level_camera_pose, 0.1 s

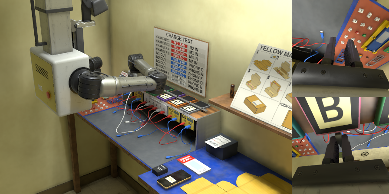R -61 836 2105, 0 100 0, 59 0 -81, 11. L -308 872 2158, 1 100 0, -74 1 67, 23. Camera 1854, 0 39 92, 100 0 0
R485709776500600500559500419011 L423718790501600500426501567023

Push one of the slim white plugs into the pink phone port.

R487709778500600500559500419000
